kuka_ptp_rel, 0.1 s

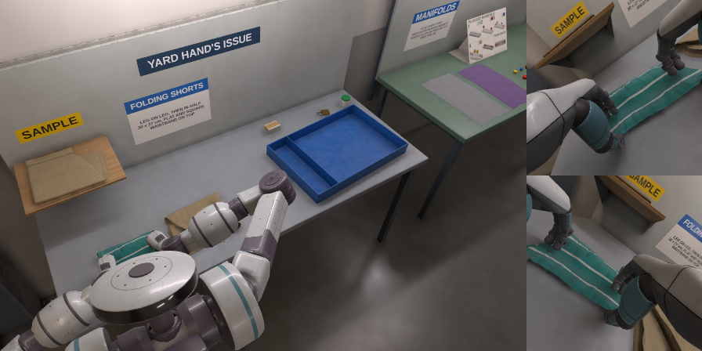R joints 116 52 -116 135 -164 71 -83, 607 -114 848, 22 2 -98, 97 13 22, 46, tips 22 25 153, 30 91 154, 6 92 154. L joints 76 46 -72 136 10 -90 76, 598 82 849, 22 1 -98, -97 2 -22, 46, tips 21 -25 153, 30 -91 154, 6 -91 154. Torso joints 416. Base. Camera -400 28 2328, 57 -38 -73, -53 -85 2

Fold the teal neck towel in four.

R: PTP_REL {A1 0.06, A2 0.00, A3 0.07, A4 -0.26, A5 0.15, A6 -0.24, A7 -0.14}
R: SET_thumb({thumb_x -0.1, thumb_y -0.2, thumb_z 1.0})
L: PTP_REL {A1 0.01, A2 -0.02, A3 0.09, A4 -0.38, A5 0.07, A6 0.34, A7 -0.13}
